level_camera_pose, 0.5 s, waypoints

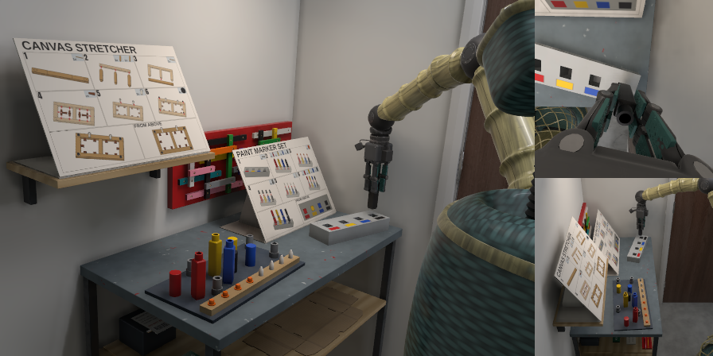R 385 421 1589, 1 100 0, 81 -1 59, 25. Base. Camera 1368, 1 25 97, 100 -5 0
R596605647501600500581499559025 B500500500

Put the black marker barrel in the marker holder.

R597609645501600500581499559015
